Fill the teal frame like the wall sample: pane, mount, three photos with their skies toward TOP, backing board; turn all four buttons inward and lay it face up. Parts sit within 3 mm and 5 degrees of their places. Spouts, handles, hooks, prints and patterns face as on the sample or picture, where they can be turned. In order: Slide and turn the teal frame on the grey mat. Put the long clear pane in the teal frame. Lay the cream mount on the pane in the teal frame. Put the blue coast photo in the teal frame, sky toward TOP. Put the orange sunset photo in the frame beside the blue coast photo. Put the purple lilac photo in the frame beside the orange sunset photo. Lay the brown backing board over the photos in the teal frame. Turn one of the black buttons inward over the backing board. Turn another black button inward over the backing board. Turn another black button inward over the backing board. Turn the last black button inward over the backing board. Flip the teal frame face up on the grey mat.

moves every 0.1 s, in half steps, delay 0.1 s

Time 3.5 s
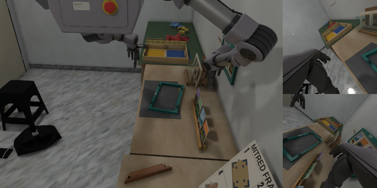C532 R589647524500600500509500600096t515488623i526605624m505606625r484606622l460602603e588560428 L490659612500600500491500400096t515512623i526395624m505394625r484394622l460398603e443580525

hold
R488496500 Lt500497501i500503501m500504500r500504500l501503501
R470492504 L498500499t500493501i499507501m500507500r501507500l501505503
R443486507 L497500498t500490501i499510501m500510500r501510500l501507503
R419480510 Lt500489500i499510500m500511500r501510500l501506503
R405474511 Lt500490500i499510500m500511500r501510500l501505502
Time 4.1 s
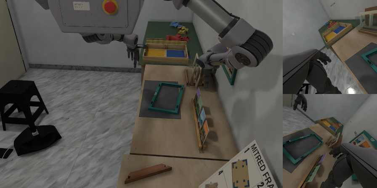C532 R578644525500600500509500600096t515488623i526605624m505606625r484606622l460602603e581567424 L490659611500600500491500400081t515501624i525406626m505404625r485404622l462405607e443581524

R400472511 Lt500490500i499510500m500511500r501510500l501506502
R399472513 Lt500489500i499510500m500511500r501511500l502508502
R402474512 Lt500489500i499510500m500511500r501511500l502509501
R418478512 L500500500t500489500i499510500m500511500r501511500l502510501
R441484508 Lt500490500i499511500m500511500r501511500l502510500
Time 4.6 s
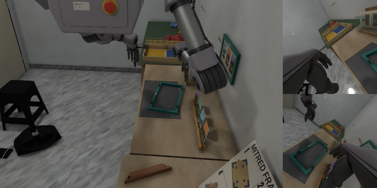C532 R553637528500600500509500600096t515488623i526605624m505606625r484606622l460602603e548591423 L490659611500600500491500400048t515485624i523422626m505422625r486421622l465418609e443581524

R468492505 Lt500491500i499505500m500505500r500505500l502510500
R487498502 Lt500498500i500505500m500504500r500505500l501504500
Lt500497500l501504500
Lt500498499i500504499r500502500
Lt500501500i500501500l500501500
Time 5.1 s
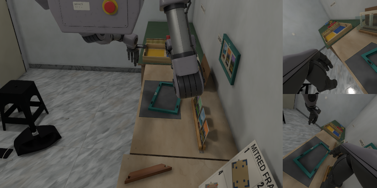C532 R548636529500600500509500600096t515488623i526605624m505606625r484606622l460602603e539594424 L490659611500600500491500400032t515477624i522431625m505430625r487429622l467428609e443581524

L497502501t499500500l500501500
L489506503504496500500i500499500
L475512509509492500500t500499500
L457518511515488502500
L439524512521486503500
L423530510526484503500
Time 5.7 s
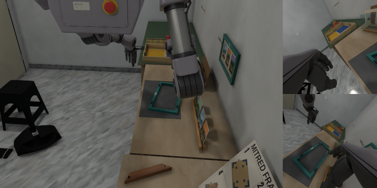C532 R548636529500600500509500600096t515488623i526605624m505606625r484606622l460602603e539594424 L483662614499600508498508400033t515477624i523430625m505430625r487429622l467429609e440585520

L411530508531484501500
R500498500 L398528503537484502500
L396524490540490502500
L395518479540496502500
L392514463538504501500
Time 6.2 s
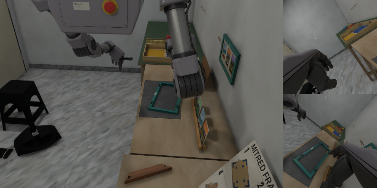C532 R549636529500600500509500600096t515488623i526605624m505606625r484606622l460602603e539594424 L458669615495592539509539408033t515477624i523430625m505430625r487429622l467429609e430597504

L402508446535514499500
L412506428530522500500
L426506411519528499500e449526394
L436508396509534500500e448516391
L440510382497538501500
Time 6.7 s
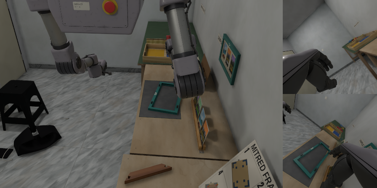C532 R549636529500600500509500600096t515488623i526605624m505606625r484606622l460602603e539594424 L434671598506579560494561421033t515477624i523430625m505430625r487429622l467429609e416605477

L444512370485538503500
R500500500 L445512364476534505500
L447512365470528509500
L445510369464522512500
L444504375461516513500
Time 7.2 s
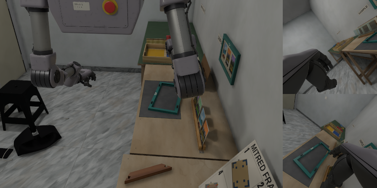C532 R548636529500600500509500600096t515488623i526605624m505606625r484606622l460602603e539594424 L420674562518590540466544417033t515477624i523430625m505430625r487429622l467429609e402602450

L442498386462510515500
L443494397465506517500
L448490412471502516500
L457488428476498514500
L464486446482498513500
